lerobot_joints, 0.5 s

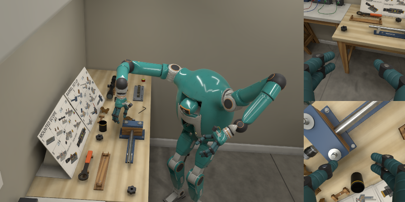R joints 101 64 -71 90 98 -90 36, 540 -213 145, 4 5 -100, 97 22 5, 61, tips 0 -39 145, 12 38 146, -12 38 146. L joints 24 140 -34 130 -123 -18 -37, 449 323 202, 68 -47 -57, -58 -82 -2, 71, tips 0 45 145, 12 -44 147, -12 -44 146. Torso joints 450. Base. Camera 1549 980 1186, -63 -59 -50, -71 70 7
{"right_j1.pos": 100.8, "right_j2.pos": 64.4, "right_j3.pos": -70.6, "right_j4.pos": 90.3, "right_j5.pos": 98.1, "right_j6.pos": -90.2, "right_j7.pos": 36.0, "right_grip.pos": 48, "right_thumb_x.pos": 0.0, "right_thumb_y.pos": -39.4, "right_thumb_z.pos": 145.1, "right_index_x.pos": 11.5, "right_index_y.pos": 38.3, "right_index_z.pos": 146.5, "right_middle_x.pos": -11.5, "right_middle_y.pos": 38.3, "right_middle_z.pos": 146.1, "left_j1.pos": 23.5, "left_j2.pos": 140.1, "left_j3.pos": -34.0, "left_j4.pos": 129.8, "left_j5.pos": -122.6, "left_j6.pos": -18.4, "left_j7.pos": -37.3, "left_grip.pos": 57, "left_thumb_x.pos": 0.0, "left_thumb_y.pos": 44.8, "left_thumb_z.pos": 145.2, "left_index_x.pos": 11.5, "left_index_y.pos": -43.8, "left_index_z.pos": 146.7, "left_middle_x.pos": -11.5, "left_middle_y.pos": -43.8, "left_middle_z.pos": 146.1, "t1.pos": 449.6, "forward.pos": 0.0, "left.pos": 0.0, "turn_left.pos": 0.0}

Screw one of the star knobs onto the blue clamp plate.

{"right_j1.pos": 100.1, "right_j2.pos": 50.9, "right_j3.pos": -73.2, "right_j4.pos": 54.4, "right_j5.pos": 93.7, "right_j6.pos": -90.5, "right_j7.pos": 39.3, "right_grip.pos": 48, "right_thumb_x.pos": 0.0, "right_thumb_y.pos": -39.7, "right_thumb_z.pos": 145.1, "right_index_x.pos": 11.5, "right_index_y.pos": 38.4, "right_index_z.pos": 146.5, "right_middle_x.pos": -11.5, "right_middle_y.pos": 38.7, "right_middle_z.pos": 146.1, "left_j1.pos": 23.6, "left_j2.pos": 140.2, "left_j3.pos": -34.1, "left_j4.pos": 129.8, "left_j5.pos": -122.6, "left_j6.pos": -18.5, "left_j7.pos": -37.3, "left_grip.pos": 57, "left_thumb_x.pos": 0.0, "left_thumb_y.pos": 45.5, "left_thumb_z.pos": 145.1, "left_index_x.pos": 11.5, "left_index_y.pos": -44.1, "left_index_z.pos": 146.7, "left_middle_x.pos": -11.5, "left_middle_y.pos": -44.8, "left_middle_z.pos": 146.1, "t1.pos": 449.6, "forward.pos": 0.0, "left.pos": 0.0, "turn_left.pos": 0.0}
